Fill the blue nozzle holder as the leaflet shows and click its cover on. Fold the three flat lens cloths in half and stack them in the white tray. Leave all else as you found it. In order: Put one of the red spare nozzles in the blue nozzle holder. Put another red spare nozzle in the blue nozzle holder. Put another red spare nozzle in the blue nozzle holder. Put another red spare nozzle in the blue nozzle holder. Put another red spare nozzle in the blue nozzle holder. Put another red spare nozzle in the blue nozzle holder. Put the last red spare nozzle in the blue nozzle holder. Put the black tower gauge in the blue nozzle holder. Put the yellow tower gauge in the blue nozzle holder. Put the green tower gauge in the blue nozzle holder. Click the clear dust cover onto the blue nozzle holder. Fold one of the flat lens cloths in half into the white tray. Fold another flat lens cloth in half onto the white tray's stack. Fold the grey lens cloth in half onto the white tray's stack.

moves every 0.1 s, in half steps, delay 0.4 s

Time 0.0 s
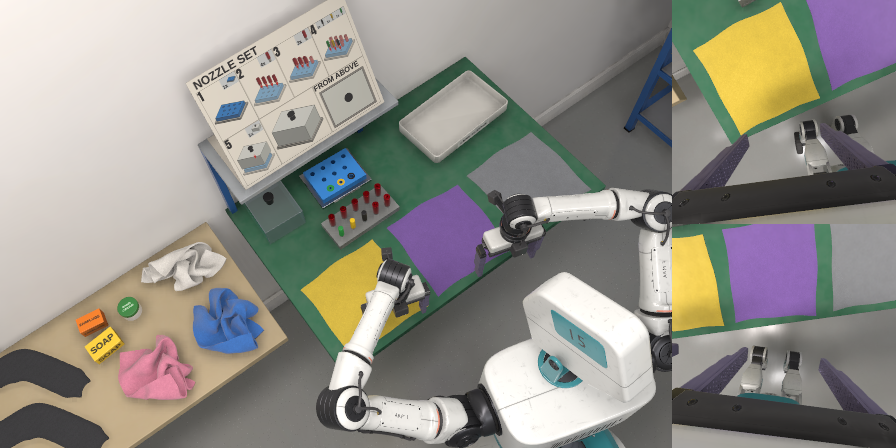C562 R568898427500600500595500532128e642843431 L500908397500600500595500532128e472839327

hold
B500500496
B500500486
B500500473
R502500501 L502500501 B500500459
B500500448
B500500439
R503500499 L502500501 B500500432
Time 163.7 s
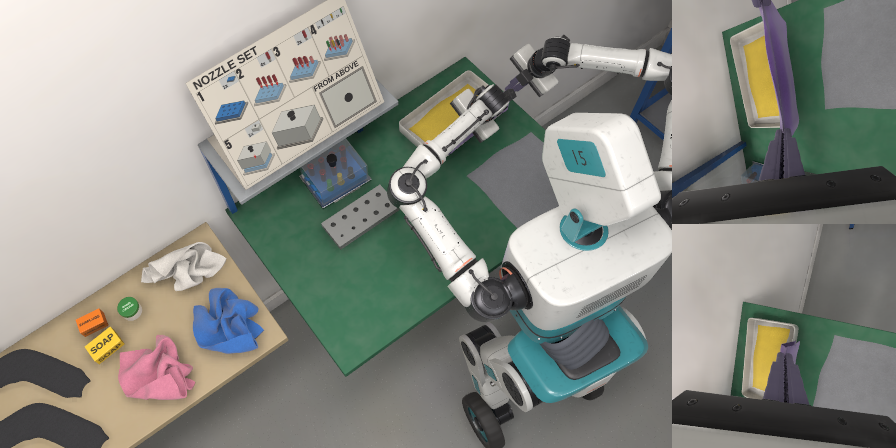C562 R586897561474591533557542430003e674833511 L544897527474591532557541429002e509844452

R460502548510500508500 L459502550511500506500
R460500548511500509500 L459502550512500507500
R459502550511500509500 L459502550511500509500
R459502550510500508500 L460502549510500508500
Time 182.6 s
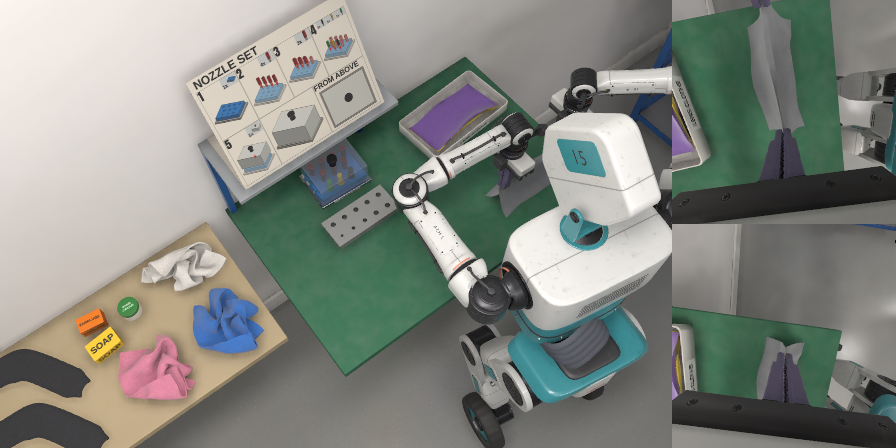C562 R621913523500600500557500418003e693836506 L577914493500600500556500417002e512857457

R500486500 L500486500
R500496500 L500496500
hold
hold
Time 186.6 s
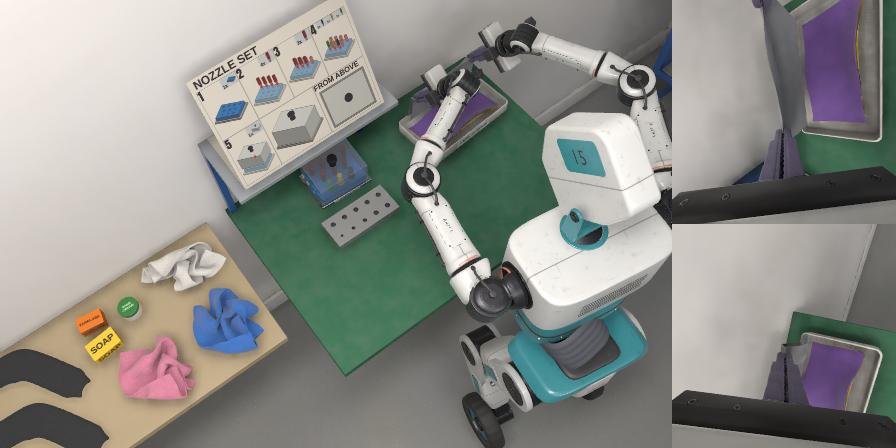C562 R562900594460578549549563440003e649845517 L521900560460578549549563440002e518852459

R500500500
hold
hold
hold
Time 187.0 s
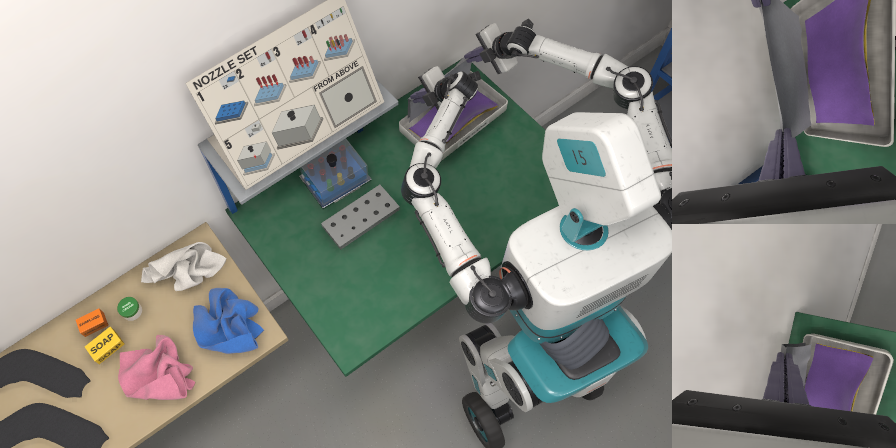C562 R561902596459577550548564441003e648847517 L520902562459576550548564441002e518853459

hold
hold
hold
hold
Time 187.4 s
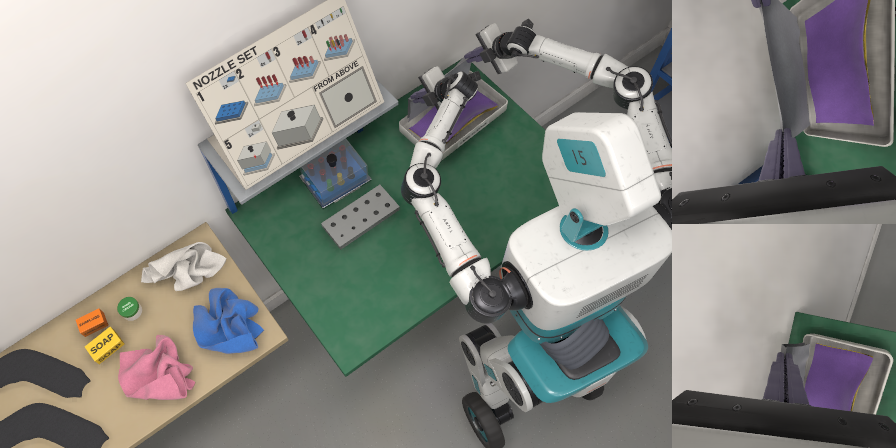C562 R561902596459577550548564441003e648847517 L520902562459576550548564441002e518853459

hold
hold
R499506502 L500506500
R499514502 L499514502
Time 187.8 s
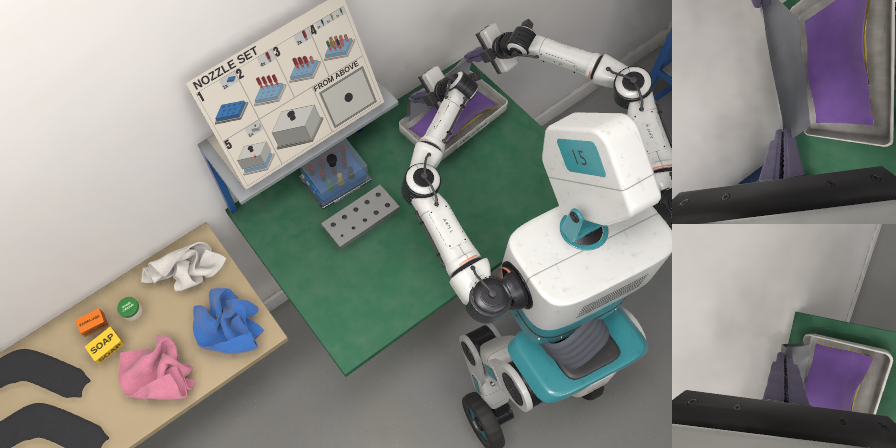C562 R561902596459577550548564440003e648847517 L520902562459576550548564441002e518853459

R496520503 L498520504e502502501
R495520504 L497522505
R498520504500500500500 L499520502498500499500
R503520499498500499500 L502520496497500496500
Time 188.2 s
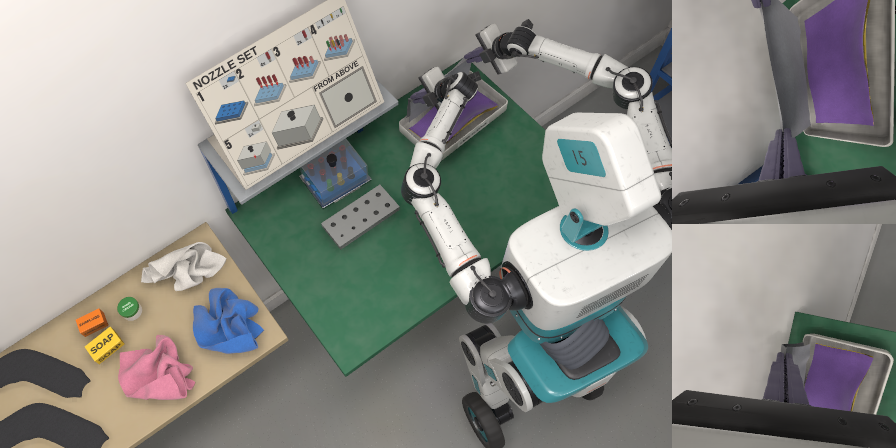C562 R561903596459577550549564440003e648847517 L520903562459576550548564441002e518853459

R508518490497500496500 L507518492497500496500
R512516486496500495500 L509516487496500498500
R517514482 L515514481496500498500
R520516477496500498500 L520514477495500497500
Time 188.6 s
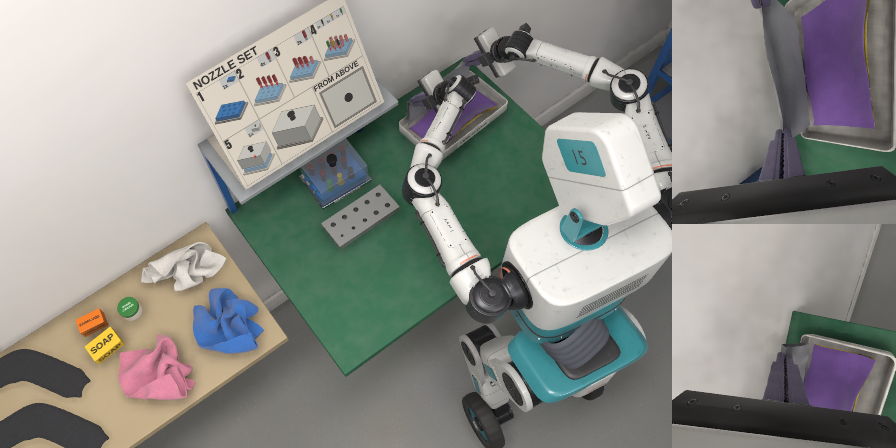C562 R560908596460577549549564440003e647850517 L519908562460577549549564440002e518855460

R521518475493500496500 L521518475494500494500
R521520475492500493500 L521522475494500494500
R521526475492500493500 L520528472492500493500
R522530473494500494500 L522530473492500493500
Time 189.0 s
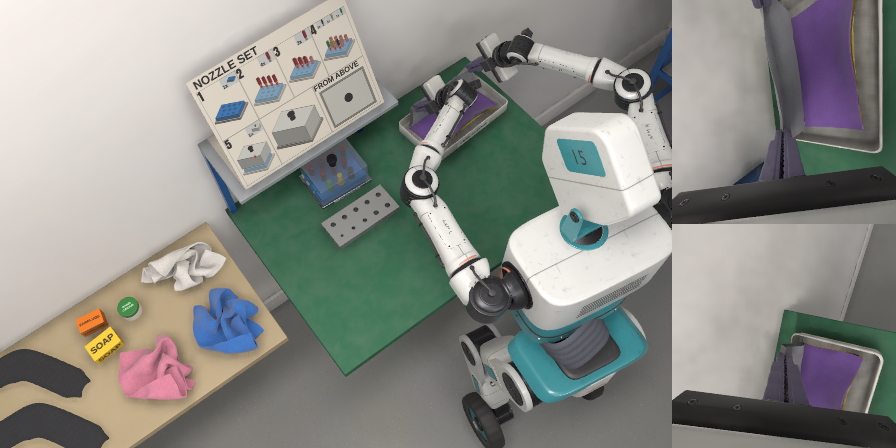C562 R563911593462579548550561439003e649850518 L522911559461579547550561439002e517856459

R522534473493500496500 L522532473493500496500
R522534476495500497500e518496501 L521534475495500497500
R520532477494500494500 L520534477496500495500
R519528478494500494500 L517532477494500494500
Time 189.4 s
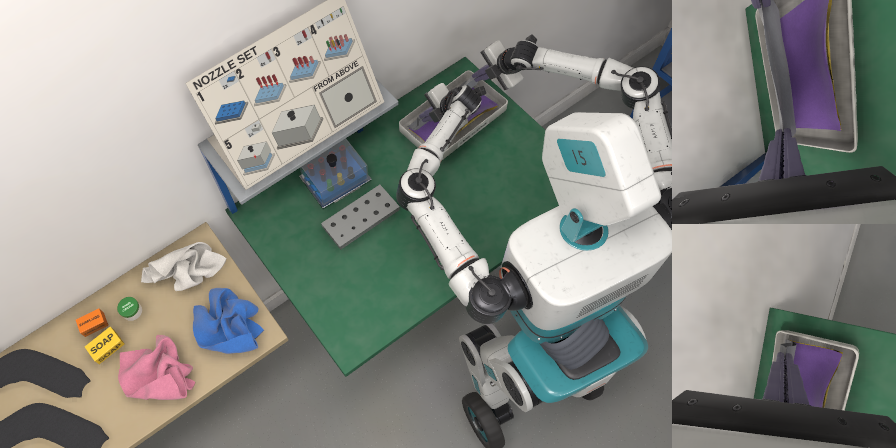C562 R568917587465583543553555435003e655849518 L527917553466584543553555435002e514858458

R519532478494500494500 L517530477493500496500
R519532478496498495500 L518528480495500497500
R517528482495500497500 L517528482495500497500e497504496
R514524483495500497500 L514524483496500495500
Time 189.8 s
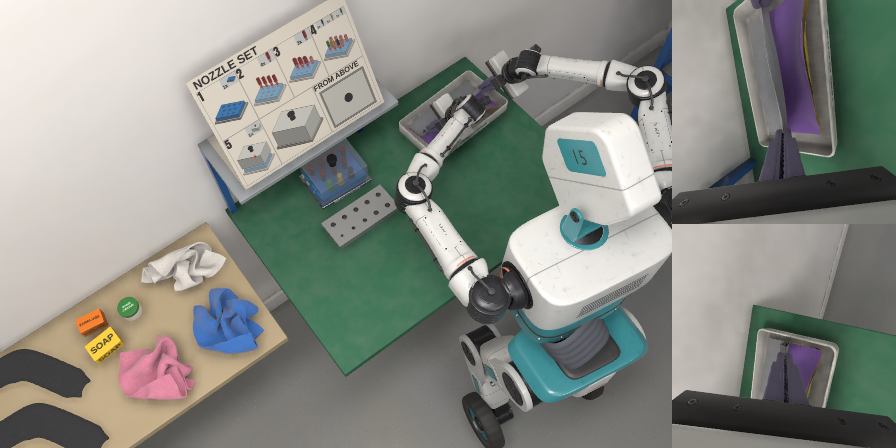C562 R573924581468586539554551433003e658849518 L531924547468586540554551433002e513861458

R510520485496500495500 L512520486496500495500
R509516487 L509518489
R507512492498500499500 L505512491
R505508496 L503506495498500499500
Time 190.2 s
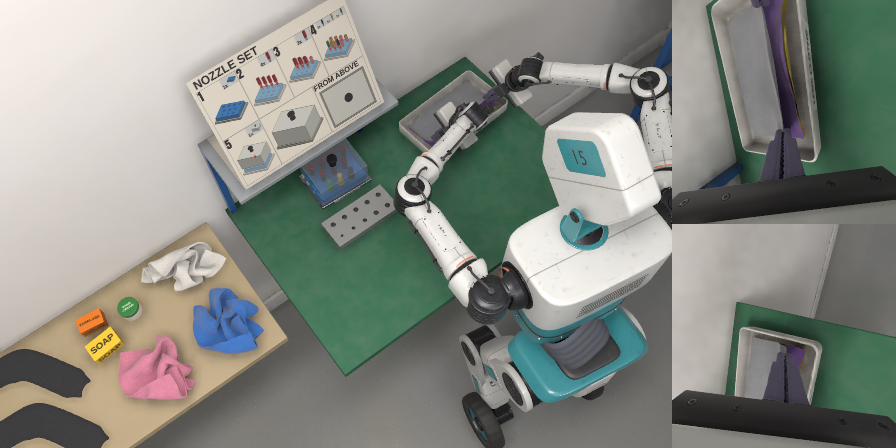C562 R576930577470588536556547432003e660850518 L535930543470588537556547432002e512863457

hold
hold
hold
R500500500500500500516 L500500500500500500516
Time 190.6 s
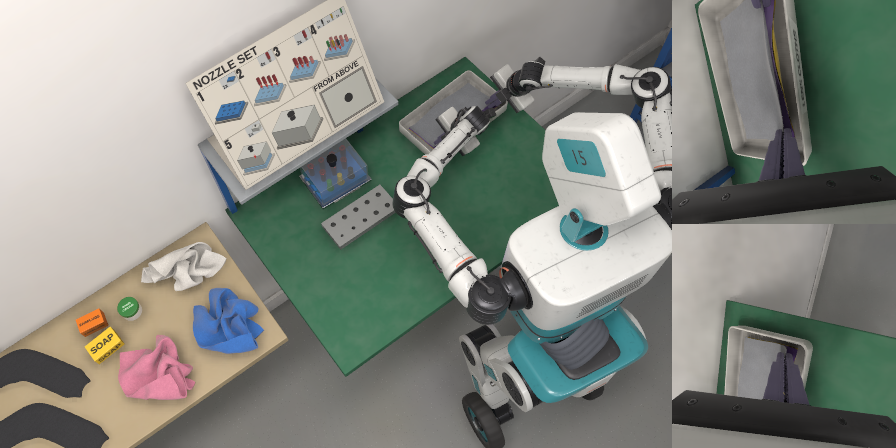C562 R578933576471589535556546431003e661851519 L536933541471589536556546431002e512864457

hold
hold
hold
hold
hold
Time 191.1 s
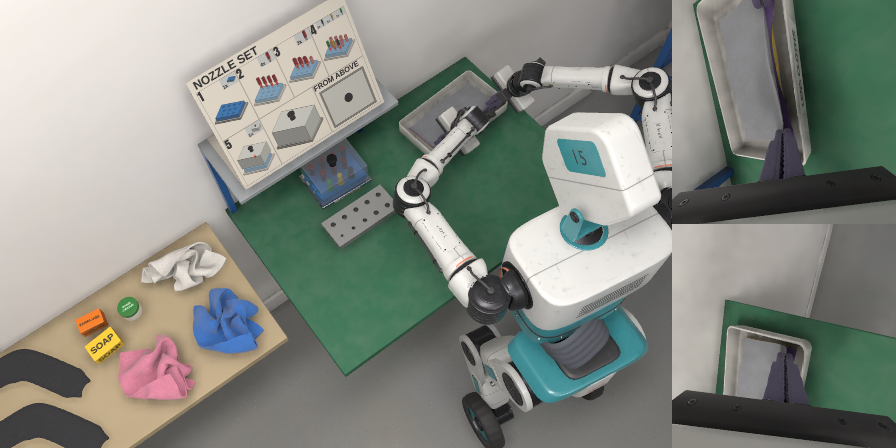C562 R578933575471589535556546431004e661851519 L536933541472589535556545431002e512864457

hold
hold
hold
hold
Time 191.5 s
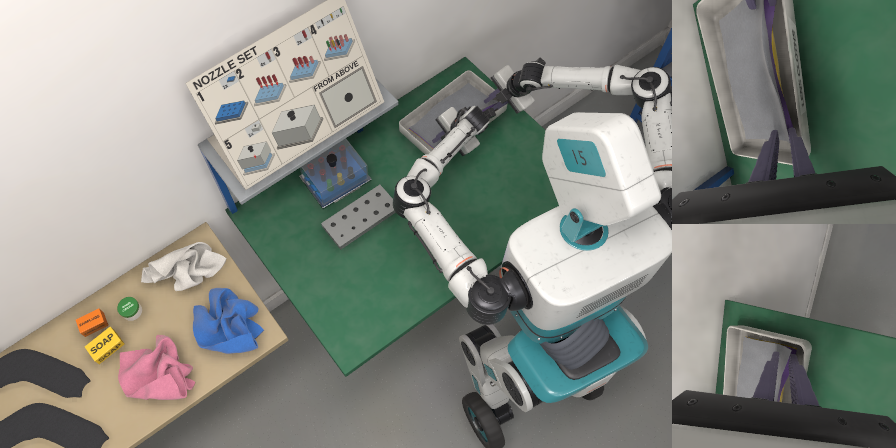C562 R578933575471589535556546431019e661851519 L536933541472589535556545431018e512864457

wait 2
R500498500 L501498498
R501494498 L502494496
R505488496 L505488496
R506484494 L506484494
R507478492 L507480492
R508476490 L508476490
R509472489 L510472490
R511468488 L511468488
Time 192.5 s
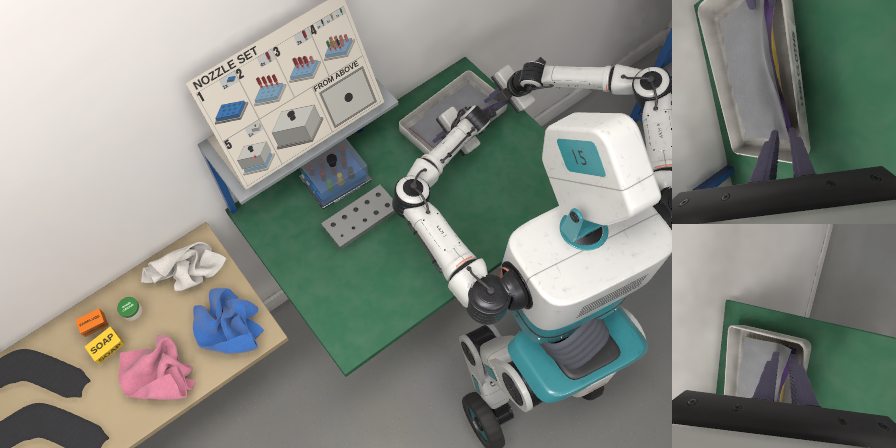C562 R578932575471589535556545431019e662850518 L537932541472589535556545431018e512863457

R512462486 L510464485
R511458483 L513460484
R514460483 L513460484
R513462484 L513462484
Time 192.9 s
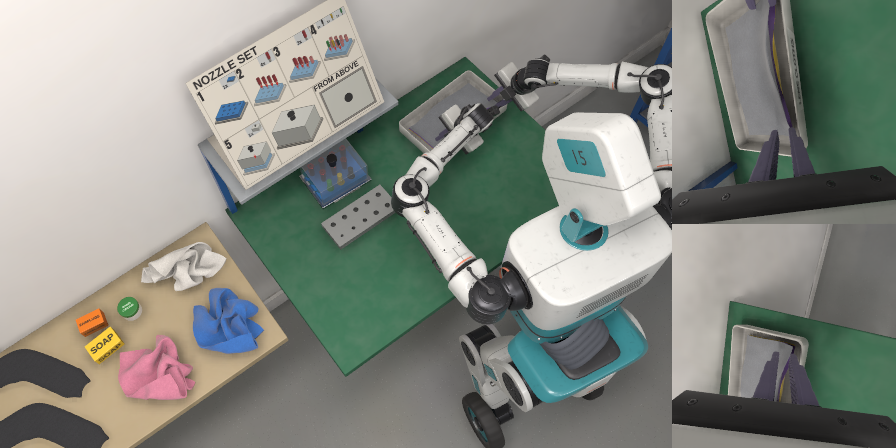C562 R580927573471589535556546431019e665847518 L539927539472589535556545431018e511861457

R510472490 L509472489
R503488495 L503486495
hold
hold
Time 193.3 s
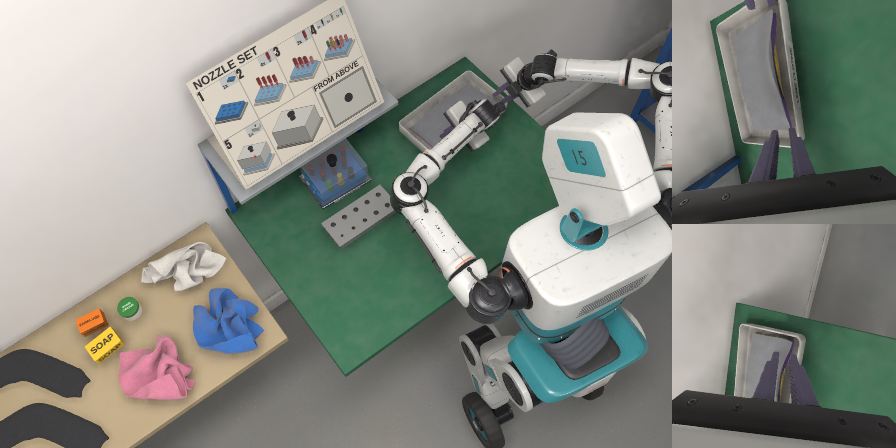C562 R583918569471589535556546431019e670843516 L541918536472589535556545431018e510857456

R500500500
R497500501500500500497 L502498492500500500509e496490495
R493502501498500499497 L501492478496500498500
R487502502497500496500 L498484462492502493528
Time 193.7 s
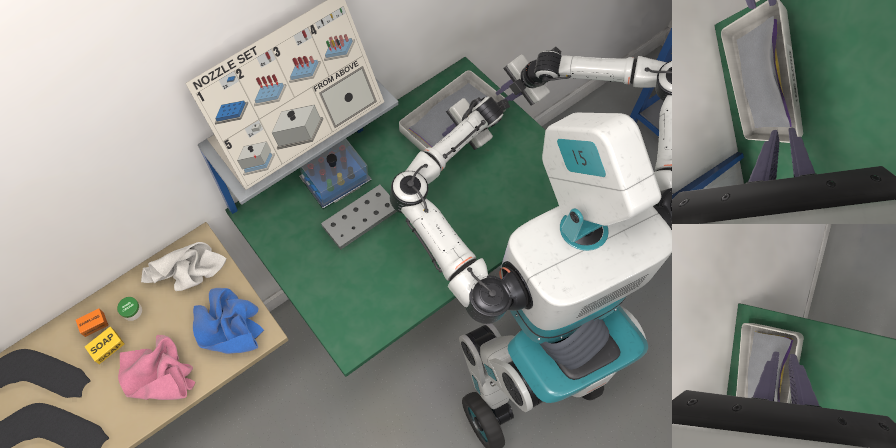C562 R584915568471589535556546431019e672841515 L542914534472589535556545431018e510855456

R482504504496500495500 L498480446489504491500
R479506505496500495500 L496476434487504491540
R479506505496500495494 L497472427487504491500
R477506504495500497493 L494472424485504490522
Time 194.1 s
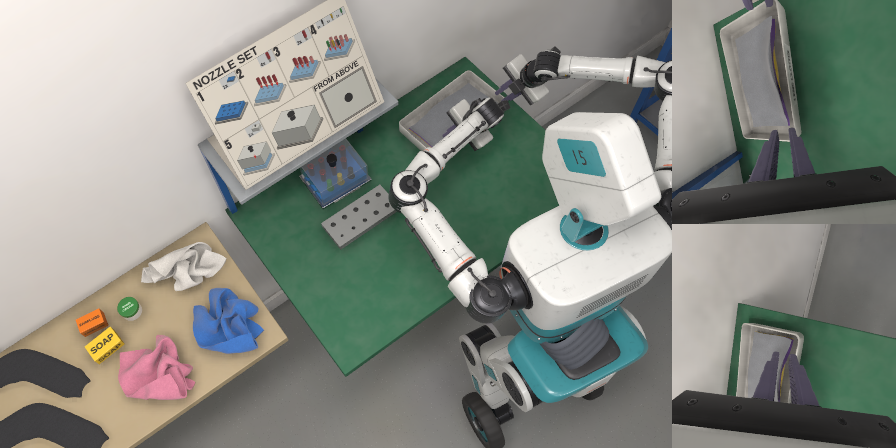C562 R583915568472590534557545431019e669841516 L543913531473590533557543430019e508853454

R477508504495500497500 L495474422483504489500
R478510502496500495500 L487478424485504490507
R478510502497500496500 L476484427489502494500e458492452
R478512499496500498500 L467488427493500496506e458494447
